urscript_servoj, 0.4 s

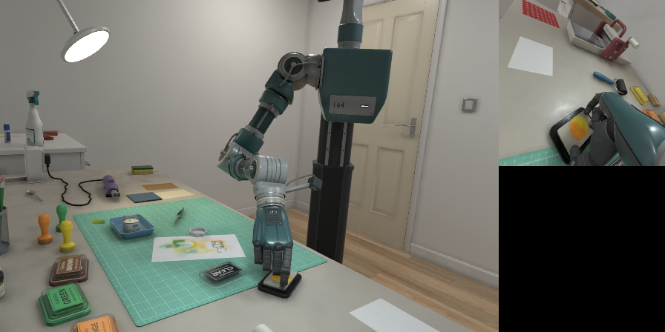R joints 15 29 -25 98 26 -63 18, 545 -146 21, -3 7 -100, 98 19 -1, 39, tips 15 9 113, 15 82 114, 6 43 74, -10 40 66, -21 39 59. Torso joints 729. Camera 1180 -129 361, -97 -14 -18, -16 99 5
servoj([0.2686, 0.5022, -0.4371, 1.7065, 0.4545, -1.1023, 0.3089])
rq_move(151)
set_thumb([0.015, 0.009, 0.113])
set_index([0.015, 0.082, 0.114])
set_middle([0.006, 0.043, 0.074])
set_ring([-0.010, 0.040, 0.066])
set_little([-0.021, 0.039, 0.059])
set_torso([0.729])

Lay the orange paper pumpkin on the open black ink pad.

servoj([0.2768, 0.5247, -0.4124, 1.8044, 0.4649, -1.1811, 0.3421])
rq_move(156)
set_thumb([0.015, 0.011, 0.112])
set_middle([0.006, 0.044, 0.074])
set_ring([-0.010, 0.040, 0.065])
set_little([-0.022, 0.039, 0.059])
